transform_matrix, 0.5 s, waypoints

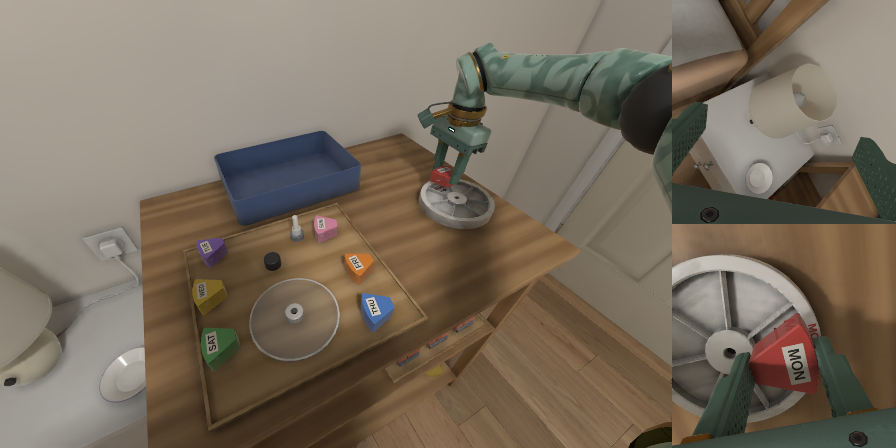R 613 -499 862, 0 2 -100, 100 3 0, 45. L 400 459 1166, 70 29 -66, 65 -63 42, 110. Base. Head -25 43. Camera 214 -35 1222, 66 -31 -68, -42 -91 0
right matrix: -0.027 1.000 0.004 0.613 1.000 0.027 0.016 -0.499 0.016 0.004 -1.000 0.862; gripper: 0.045
left matrix: 0.296 0.654 0.697 0.400 0.721 -0.631 0.286 0.459 0.626 0.418 -0.658 1.166; gripper: 0.110
base: 0.000 0.000 0.000
head: -0.437 0.749

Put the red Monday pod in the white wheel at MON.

right matrix: -0.027 1.000 0.003 0.612 1.000 0.027 0.016 -0.498 0.016 0.004 -1.000 0.857; gripper: 0.043
left matrix: 0.296 0.653 0.697 0.399 0.721 -0.631 0.286 0.460 0.626 0.418 -0.658 1.166
